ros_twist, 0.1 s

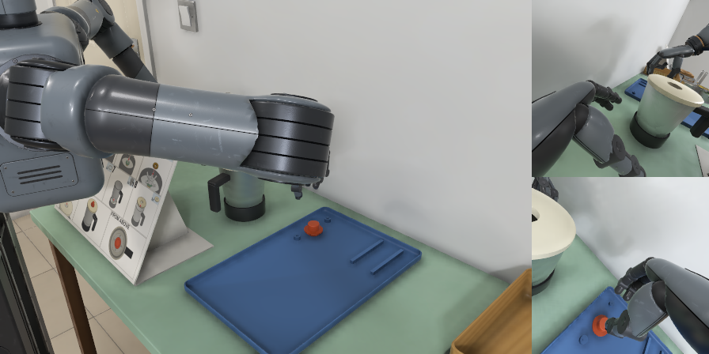R 526 6 116, 0 0 -100, 80 59 0, 40, tips 17 18 124, 26 75 125, 6 74 124, -13 40 67. L 430 281 84, -28 -79 -55, -92 38 -8, 96, tips 17 13 122, 29 -106 123, 6 -107 125, -13 -40 66. Base. Camera 140 -845 618, 29 84 -45, 94 -35 -4

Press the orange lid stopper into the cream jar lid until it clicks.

right_twist: {linear: {x: 0.030, y: -0.031, z: -0.119}, angular: {x: 0.00, y: 0.01, z: -0.18}}
right_gripper: {position: 0.040}
right_thumb: {thumb_x: 0.000, thumb_y: 0.000, thumb_z: 0.000}
right_index: {index_x: 0.000, index_y: 0.000, index_z: 0.000}
right_middle: {middle_x: 0.000, middle_y: 0.000, middle_z: 0.000}
right_ring: {ring_x: 0.000, ring_y: 0.000, ring_z: 0.000}
left_twist: {linear: {x: 0.000, y: 0.000, z: 0.000}, angular: {x: 0.00, y: 0.00, z: 0.00}}
left_gripper: {position: 0.096}
left_thumb: {thumb_x: 0.000, thumb_y: 0.000, thumb_z: 0.000}
left_index: {index_x: 0.000, index_y: 0.000, index_z: 0.000}
left_middle: {middle_x: 0.000, middle_y: 0.000, middle_z: 0.000}
left_ring: {ring_x: 0.000, ring_y: 0.000, ring_z: 0.000}
cmd_vel: {linear: {x: 0.000, y: 0.000}, angular: {z: 0.00}}
